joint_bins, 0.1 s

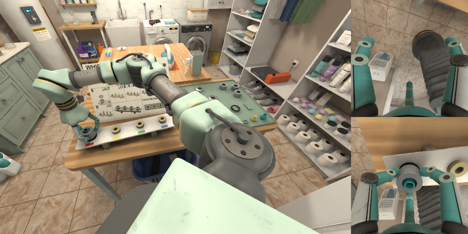R joints 91 31 -95 79 -121 103 3, 583 -196 91, 0 0 -100, -98 -21 0, 44, tips 0 -30 146, 26 15 146, -27 16 146. L joints 110 25 -91 96 -111 117 -58, 483 88 261, 0 0 -100, 0 -100 0, 142, tips 0 82 147, 71 -41 147, -71 -41 147. Torso joints 382. Base. Head -59 45. Camera 69 -71 559, 36 -61 -71, -86 -51 0

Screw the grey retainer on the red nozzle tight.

126 128 132 128 123 132 165 53 128 128 128 128 128 128 128 128 128 128 128 128 128 128 128 128 255 128 128 128 128 128 128 128 128 128 128 128 128 128 128 128
